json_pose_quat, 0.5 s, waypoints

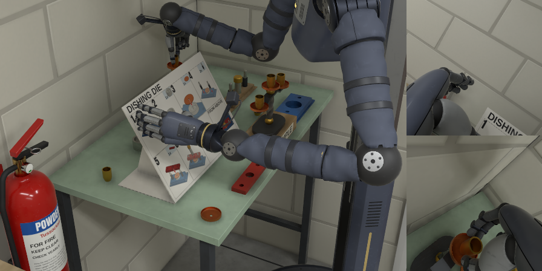R 444 -490 175, 0 0 -100, -16 -99 0, 30, tips 14 24 124, 24 69 125, 7 69 125, -10 40 61, -21 40 55. L 477 133 303, 36 -91 -18, -90 -29 -32, 96, tips 15 12 123, 21 -106 124, 4 -106 125, -13 -107 122, -28 -104 102. Base. Camera 447 1398 989, -4 -86 -51, -100 6 -2
{"right": {"position": [0.444, -0.490, 0.175], "rotation": [0.001, 0.997, -0.082, -0.001], "gripper": 0.030, "thumb": [0.014, 0.024, 0.124], "index": [0.024, 0.069, 0.125], "middle": [0.007, 0.069, 0.125], "ring": [-0.010, 0.040, 0.061], "little": [-0.021, 0.040, 0.055]}, "left": {"position": [0.477, 0.133, 0.303], "rotation": [0.268, 0.558, -0.530, 0.580], "gripper": 0.096, "thumb": [0.015, 0.012, 0.123], "index": [0.021, -0.106, 0.124], "middle": [0.004, -0.106, 0.125], "ring": [-0.013, -0.107, 0.122], "little": [-0.028, -0.104, 0.102]}, "base": [0.000, 0.000, 0.000]}

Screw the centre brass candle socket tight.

{"right": {"position": [0.444, -0.491, 0.175], "rotation": [0.000, 0.913, 0.408, -0.001], "thumb": [0.015, 0.025, 0.124], "index": [0.024, 0.070, 0.125], "ring": [-0.010, 0.040, 0.066], "little": [-0.022, 0.040, 0.059]}, "left": {"position": [0.476, 0.133, 0.303]}}
